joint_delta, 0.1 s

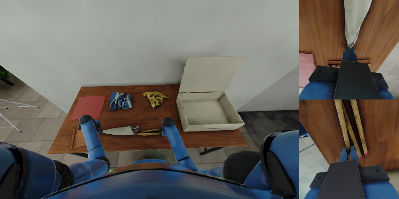R joints -16 -9 106 0 -97 -71, 368 -133 33, 0 0 -100, 100 -6 0, 13. L joints 31 4 90 0 -95 -123, 410 414 28, 0 0 -100, -100 3 0, 3. Torso joints 756. Base. Camera 104 -3 874, 60 -3 -80, -4 -100 0

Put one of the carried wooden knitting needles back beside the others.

R536484514495501454494 L500500500500500500497 B500500500
